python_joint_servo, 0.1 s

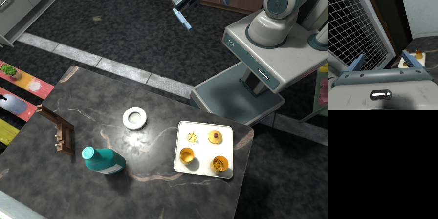R joints 76 27 44 126 51 91 61, 379 -25 342, 6 100 -7, 91 -8 -40, 110. Torso joints 418. Camera 700 330 700, -16 -40 -90, -86 50 -7
arm.servo_j([1.333, 0.469, 0.768, 2.201, 0.897, 1.590, 1.065])
arm.gripper.move(0.110)
torso.move(0.418)

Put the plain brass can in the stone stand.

arm.gripper.move(0.070)
